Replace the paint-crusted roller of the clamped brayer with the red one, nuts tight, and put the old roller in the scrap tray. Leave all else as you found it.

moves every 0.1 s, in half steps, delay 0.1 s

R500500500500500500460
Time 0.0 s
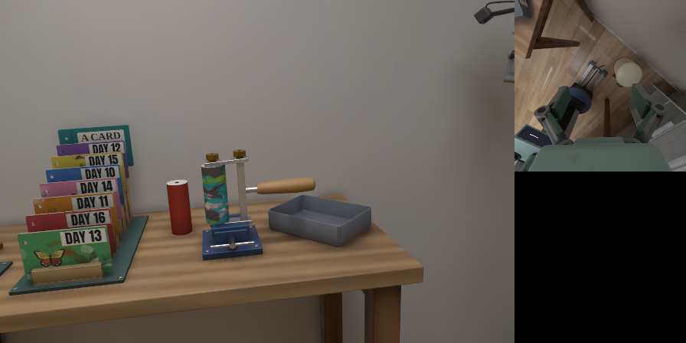C514 R624516451485599505570507571096e636468425

R492500499500500500460
R480500495500498500460
R454500490501496498500
R425502482499496497460
R397502476500494496472
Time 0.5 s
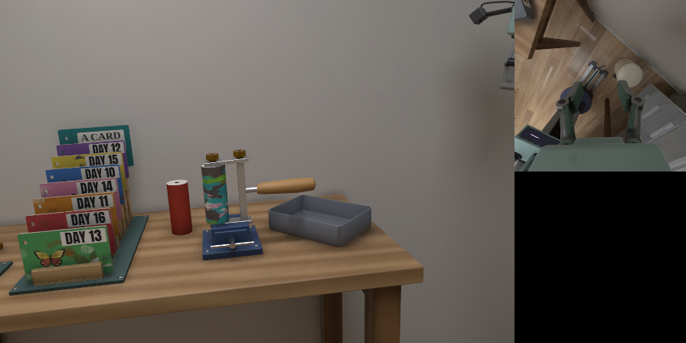C514 R618516450486599505569506572045e631468424

R375504470500492496500
R364502470500490496500
R359502467500492496500
R357502467500492496500
R357504467500492496500
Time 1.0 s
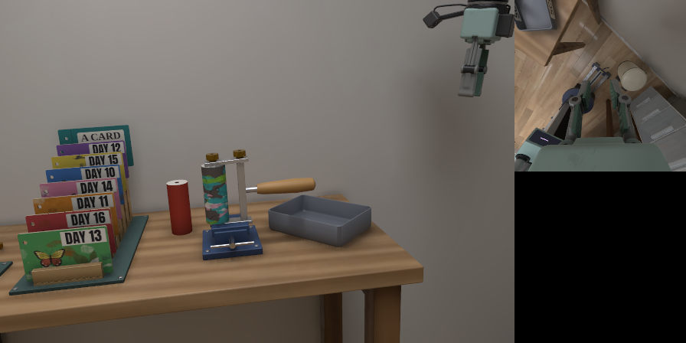C514 R595517445489599504566504575033e612468421

R357504467499490497500
R357504467499490497500
R357502467499490497500
R357502467500490496500
R357502467500490496500
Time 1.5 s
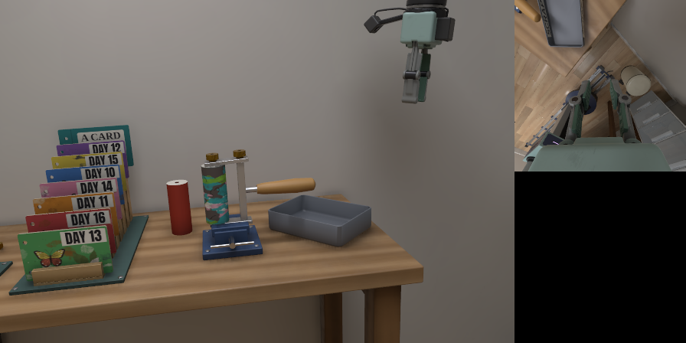C514 R564518438492600503560503580033e581469415

R357504467500492496500
R357504467499492497500
R357504467497492497500
R357502467497490497500
R357502467498490495500
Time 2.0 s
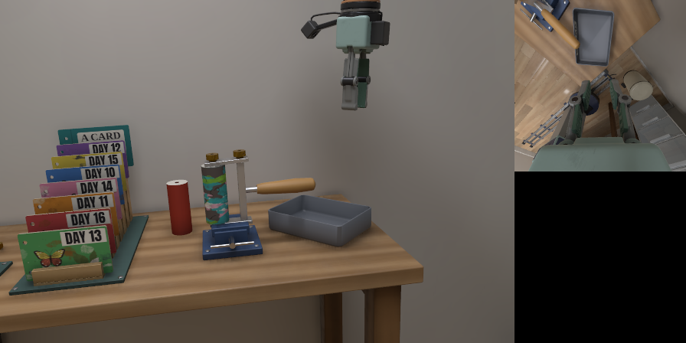C514 R536518431495600502556501583033e554469411

R355502466500490496500
R355504466499490497500
R357504467499492497500
R357504467499492497500
R363502469499492497500
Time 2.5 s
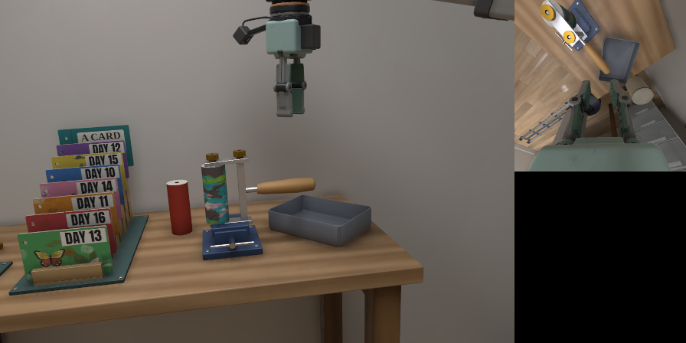C514 R508519425498600501550500586033e527469407

R369502470499492497500
R391502475499492497500
R417502480499494497500
R448502488
hold
